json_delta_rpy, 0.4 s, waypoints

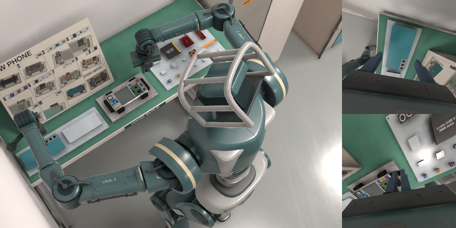R 475 -78 60, -1 -1 -100, -43 -90 1, 10. L 509 432 76, 0 0 -100, 99 -16 0, 88. Base. Camera -268 618 1725, 29 -34 -90, -71 -70 4

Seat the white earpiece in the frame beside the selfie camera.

{"right": {"position": {"x": -20.1, "y": 42.5, "z": -5.7}, "rotation": {"roll": 0.3, "pitch": 0.3, "yaw": 14.4}, "grip": 0.07}}
